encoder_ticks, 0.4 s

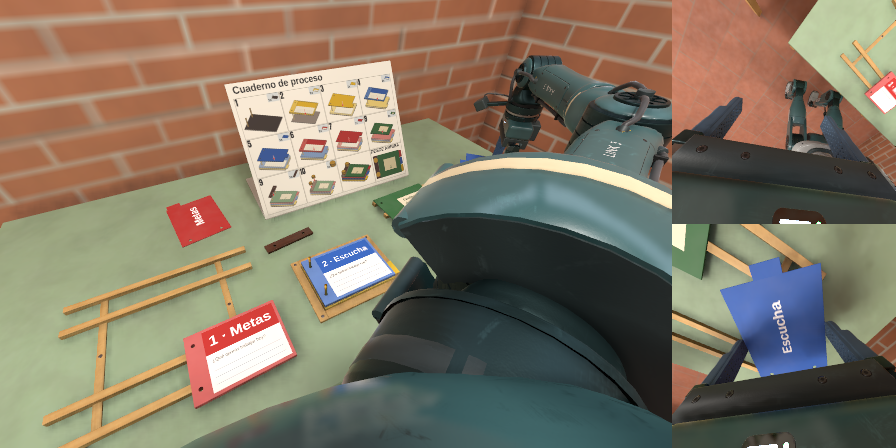R joints 92 103 -95 42 -88 88 102, 124 -808 85, -1 -1 -100, 29 -96 0, 109. L joints -9 121 42 119 -48 98 -133, 304 285 321, 0 0 -100, 0 -100 0, 110. Torso joints 353. Base. Head -54 43. Camera 79 -66 466, 43 -59 -68, -81 -59 0
3095,3223,967,2527,1042,3044,3208,109,1947,3422,2523,3407,1502,3166,530,110,353,0,0,2048,1438,2537

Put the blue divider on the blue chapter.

3095,3220,964,2521,1045,3043,3204,104,1948,3424,2524,3408,1504,3166,532,110,353,24,21,2022,1438,2537
